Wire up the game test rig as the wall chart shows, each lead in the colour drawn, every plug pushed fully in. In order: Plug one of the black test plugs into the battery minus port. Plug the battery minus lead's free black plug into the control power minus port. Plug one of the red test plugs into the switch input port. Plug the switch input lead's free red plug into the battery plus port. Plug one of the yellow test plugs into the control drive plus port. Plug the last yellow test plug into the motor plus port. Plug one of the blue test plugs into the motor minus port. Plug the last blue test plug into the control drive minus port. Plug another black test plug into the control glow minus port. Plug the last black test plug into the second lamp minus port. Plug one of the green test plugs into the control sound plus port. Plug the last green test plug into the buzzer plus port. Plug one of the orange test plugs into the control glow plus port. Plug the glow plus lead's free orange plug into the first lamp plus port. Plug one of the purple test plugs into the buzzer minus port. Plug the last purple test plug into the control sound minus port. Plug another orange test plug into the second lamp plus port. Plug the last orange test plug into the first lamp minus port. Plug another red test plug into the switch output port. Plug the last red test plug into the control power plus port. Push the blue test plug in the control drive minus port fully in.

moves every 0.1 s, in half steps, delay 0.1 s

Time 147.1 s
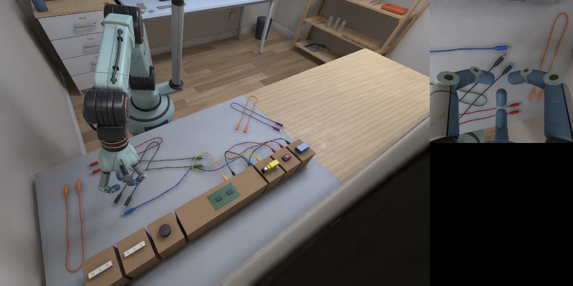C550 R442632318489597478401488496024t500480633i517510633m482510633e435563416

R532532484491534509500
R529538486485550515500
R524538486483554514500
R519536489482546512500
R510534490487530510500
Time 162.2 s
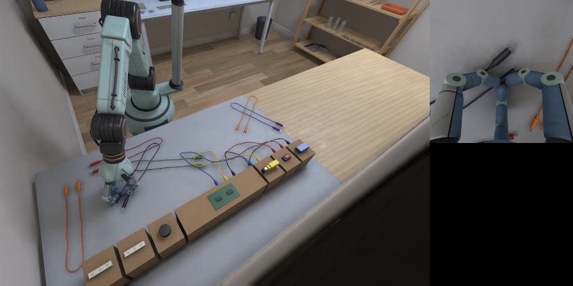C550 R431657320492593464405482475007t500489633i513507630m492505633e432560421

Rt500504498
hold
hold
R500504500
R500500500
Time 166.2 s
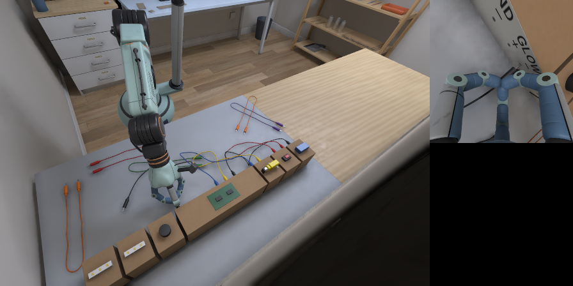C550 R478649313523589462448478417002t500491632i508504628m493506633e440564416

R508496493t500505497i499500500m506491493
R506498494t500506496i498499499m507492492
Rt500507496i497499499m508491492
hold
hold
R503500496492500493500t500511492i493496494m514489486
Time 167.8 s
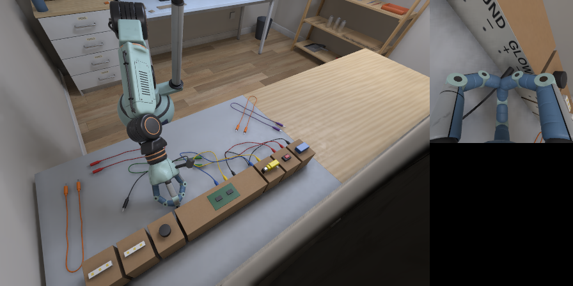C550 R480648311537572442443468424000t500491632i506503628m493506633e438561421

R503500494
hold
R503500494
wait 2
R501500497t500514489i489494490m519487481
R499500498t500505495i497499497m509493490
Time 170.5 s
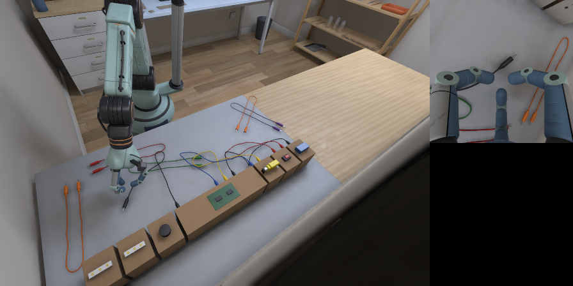C550 R439646322495590456409478464024t500479633i517510633m483510633e433556428

R495546475
R498534480500498500500
R500524488
R501518493
R500510496
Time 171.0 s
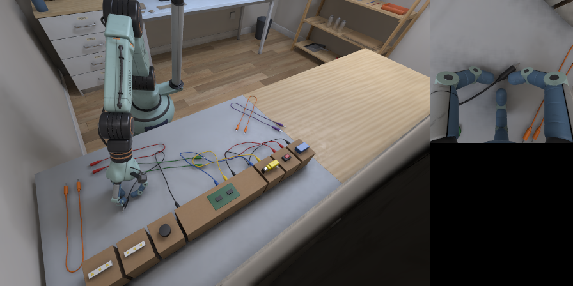C550 R438656317497590456410478462024t500479633i517510633m483510633e433559421

R499506498
R499506498
R499506498m499500500
hold
Rt500500501
Rt500504501i496497500m503498501
hold
Rt500504501i496497500m504498501
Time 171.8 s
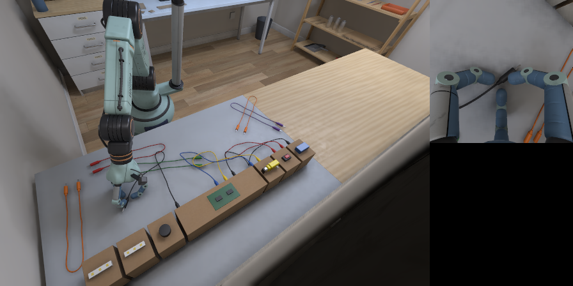C550 R438657317497590456410478462022t500481632i516510633m484510632e433560421

Rt500504500i495497500m504497500
Rt500504500m504497500
Rt500504500i495498500m505497500
Rt500505500i495497500m505497500
Rt500500499m505497500
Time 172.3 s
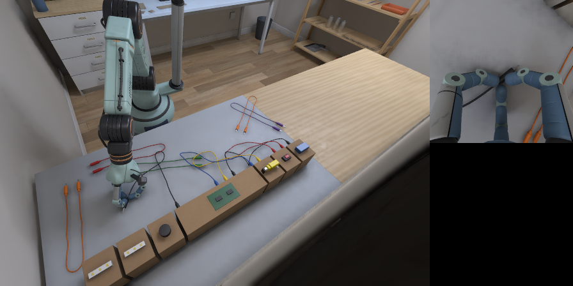C550 R438656316497590456410478462010t500488633i513507633m490506633e433560421

R498508501t500499499i494497499m501500499
Rt500502498i498499498m502499497
Rt500506497i496498497m505497495
hold
Rm505496497
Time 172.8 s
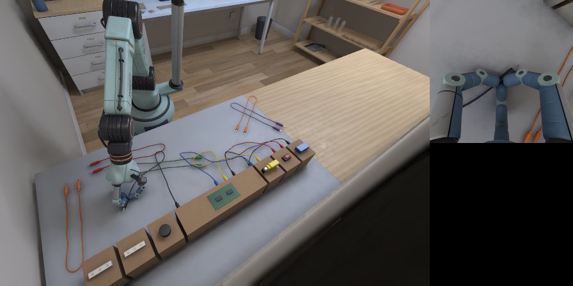C550 R438657316497590456410478462007t500488633i511506631m492505633e433560421

Ri498499501m505495497
Rm504494496
Ri500500502
hold
hold
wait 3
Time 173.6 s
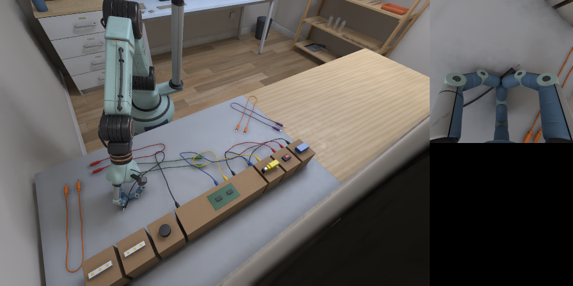C550 R438657317497590456410478462004t500489633i509505630m492505633e433560421

Rm505494495
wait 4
R500504500
R500500500
R500496500
R500488500i501501502m504495495
R500480500m504496496
R500470500
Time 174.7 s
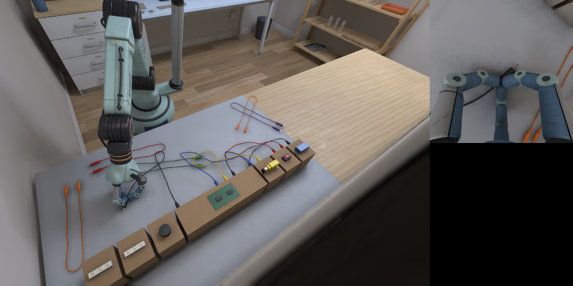C550 R438655316497590456410478462004t500489633i509505631m492505633e433559422

R500464500
R500464500t500503498
R500468500
R500480500
hold
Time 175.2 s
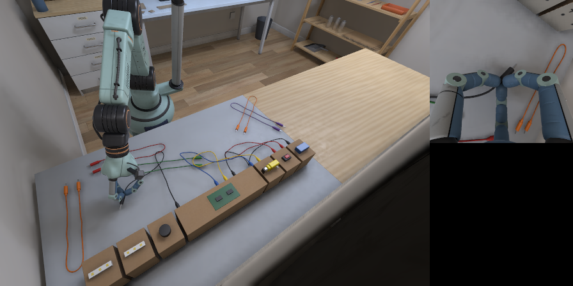C550 R438647316497590456410478462005t500490633i509506632m492505633e433558424

hold
hold
R489484484499494498500t500505496i499499500m506494494
R477472463499484498500t500506496i498499499m507493493
R468480447494470497500
R464494435490456494500i495497497m507495495
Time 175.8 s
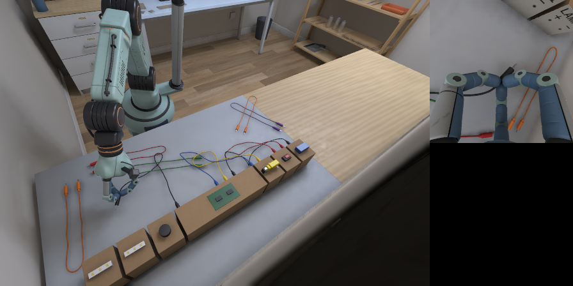C550 R435642311501589455414479454005t500490633i509506632m492505633e431559421

R461500430484450493500i495497496m508495494
R465506428480448493500
R471512427476450495500t500506496i496498497m508494493
R478516428477454497500t500507496i496497498m509493493
R491516439483468498500i495497497m510493492
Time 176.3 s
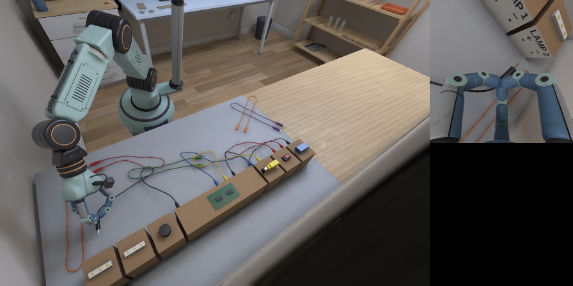C550 R427643294526582449437474426001t500491632i507504629m493505633e424567408

R503514457490486499500t500507495
R507508480495496498500t500506496i496498498m509494493
R503502494497498499500i497498499m508494494
Ri497499499
hold
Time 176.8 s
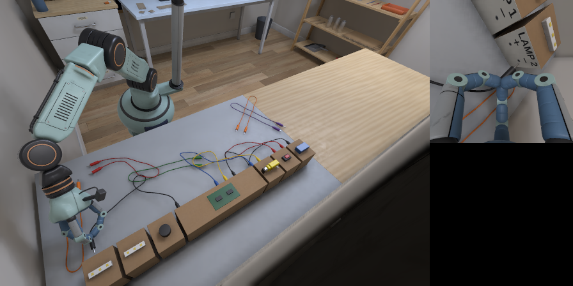C550 R427646284535577447449469420001t500491633i506503630m493505633e420574400

R502502499500502500500
R508504493508506502500
R512506489516508507500
R509508488513506507500
R501508490
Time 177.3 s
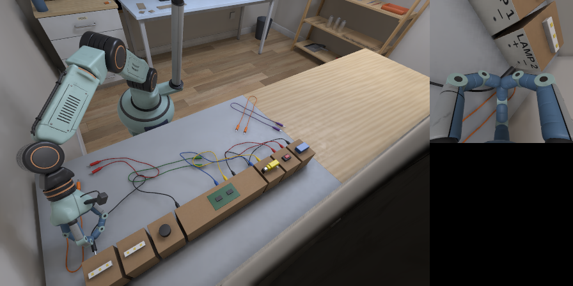C550 R428647283531581450447472420001t500491633i506504630m493505634e421576398

R498508492500502500500
R497506495
R499506494
R499506494
R502504495
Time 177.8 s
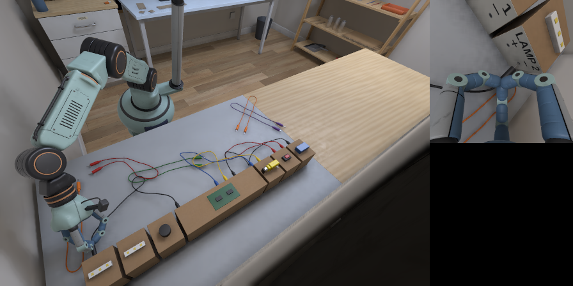C550 R428649280530582451446473421001t500491633i506503630m493506634e420579395

R504498495
R508496493
R508498493i496498498m509494493
R506498494t500507495i495498497m510493492
R504500495i495497496m511493491
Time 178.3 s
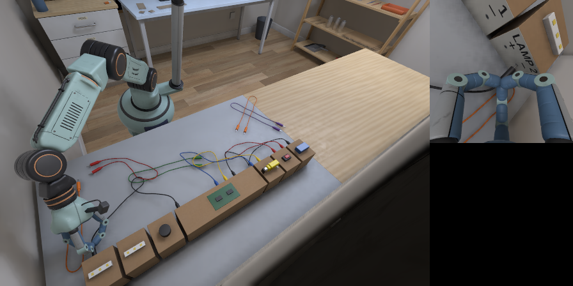C550 R429648279530582451446473421001t500491633i506503630m493505634e421580395

Rt500508494
hold
Rt500510493i493496494m513491489
R504498495495500496500t500515489i487492488m519488482
R505498493489500492500t500517486i483491484m522486477
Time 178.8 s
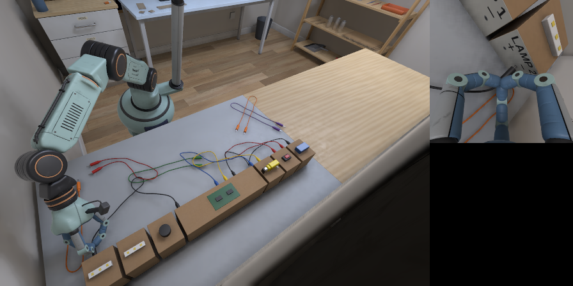C550 R429648279530582451446473421001t500491633i506503630m493505634e421580394

R507500492486500492500i483491484
R507502492488500491500t500518486m523486477
R508502489488500491500
R508500486487500493500
R508500486
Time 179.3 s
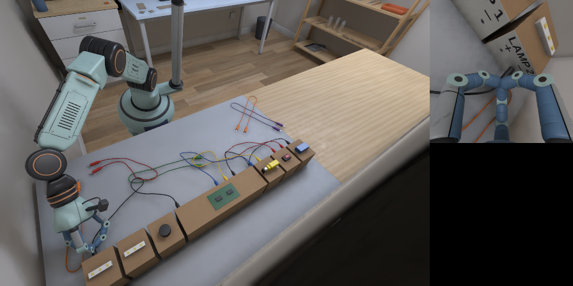C550 R430649278536573442443468424000t500491633i505503629m493505633e420578396

R508498489496500497500
R505498493
R503500496
hold
hold
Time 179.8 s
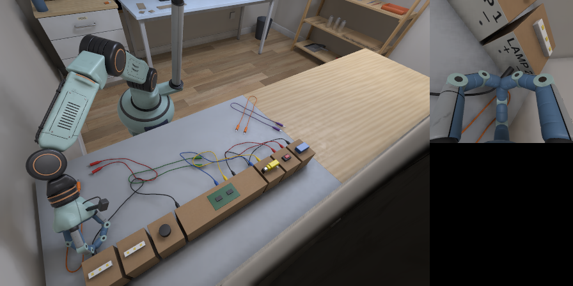C550 R430648278537572441443467424000t500491633i505503630m493505634e420577397

R501500497t500517486m523486477
R500500500t500511490i490494490m516490484
R499498503t500499497i502501499m502498494
R496498505t500490500i511506503m491504499
R491496509t500488500i511507503m489505499
R492492518
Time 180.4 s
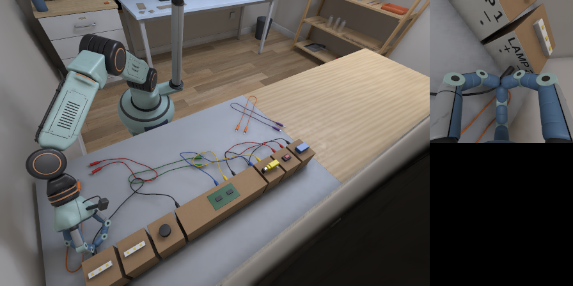C550 R429648279537572441443467425015t500483632i513507631m487508632e420576398

R501484534502498503500t500496500
R513474552503494505500m499501501
R535470575506488510500t500501500
R552472590510482517500
R565476596512476521500
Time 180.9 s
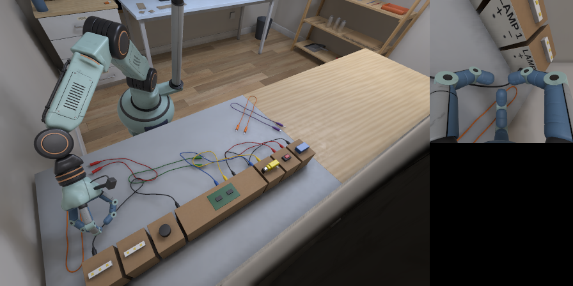C550 R435642295536577446452466419024t500480632i517510632m483511633e425565410

R570478596513472523500
R570480594513470523500
R571482591514470522500
R573484590516468521500
R576484591518466520500
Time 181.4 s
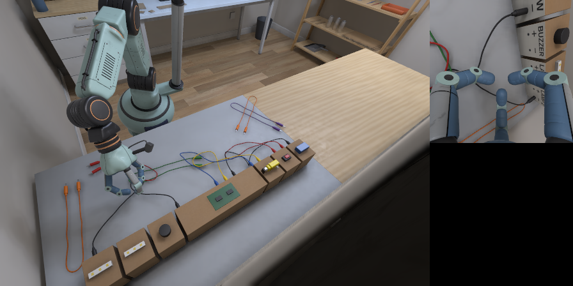C550 R454637321531588465483469407024t500480632i517510632m483510633e431556426

R576484591517466518500
R577486590516468516500
R577486590517468514500
R576488586516468512500
R569490578514474508500
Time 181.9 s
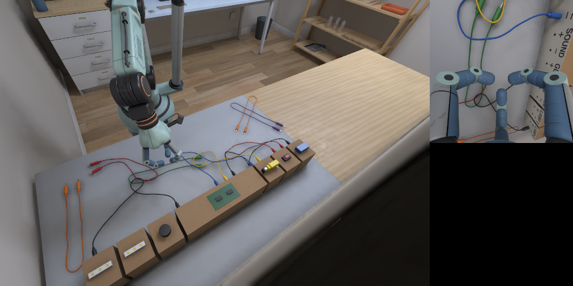C550 R473633343526595484512480403024t500480632i517510632m483510633e434554434

R561492569512480505500
R548496553508486502500
R531500535
R517500518503498501500
hold
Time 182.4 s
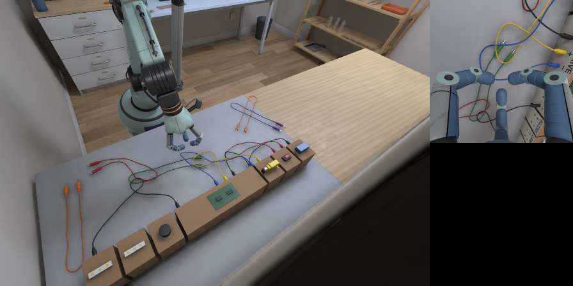C550 R485632358523597493526487404024t500480632i517510632m483510633e434552439

hold
R500500500
R498502501
R497514502501496497500
R493526504501488493500
R490534503499476487500
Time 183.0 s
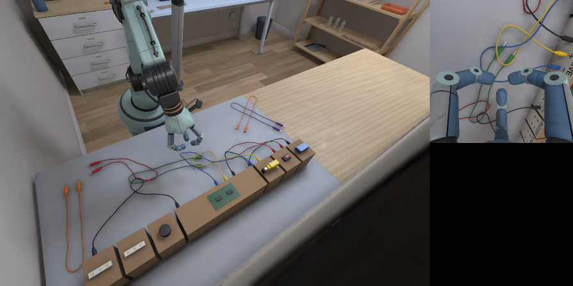C550 R485633359524597494527488405024t500480632i517510632m483510633e434552439

R492536502500464479500
R494534501498460476500
R496532500497466479500
R498530501498478485500
R501526502499490494500
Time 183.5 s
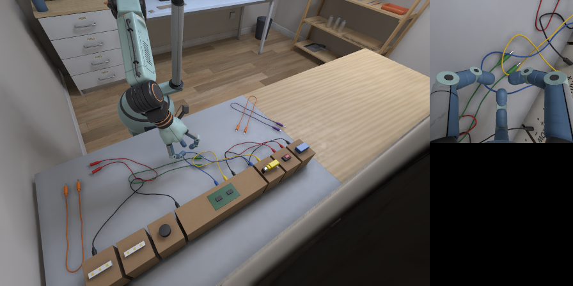C550 R484643360542591504552479417024t500480632i517510632m483510633e434554434

R503516501499496498500
hold
hold
hold
R514492501502504503500t500496500i503502500m497501500
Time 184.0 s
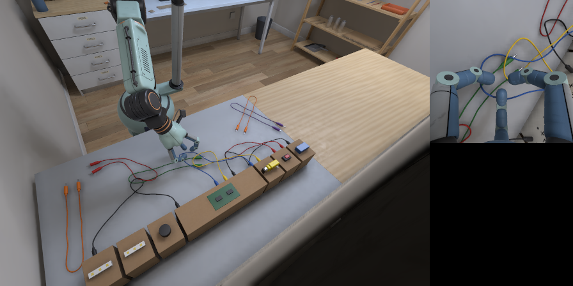C550 R484646360544590505554478419024t500480632i517510632m483510633e435554433

R531486501503510510500
R537492500507520521500
R535502501509532532500
R534510499507540537500i501500500
R530516500504542537500
